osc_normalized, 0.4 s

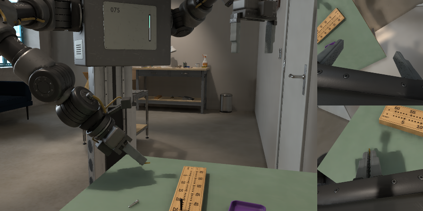R 519 -151 38, 10 71 -70, 99 -10 4, 4. L 607 135 318, 0 0 -100, 0 100 0, 110. Camera 1161 -454 296, -86 48 -17, 49 87 0

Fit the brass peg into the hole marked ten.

[0.099, 0.063, 0.188, -0.385, -0.490, 0.220, 1.00, 0.000, 0.000, 0.000, 0.000, 0.000, 0.000, -1.00]
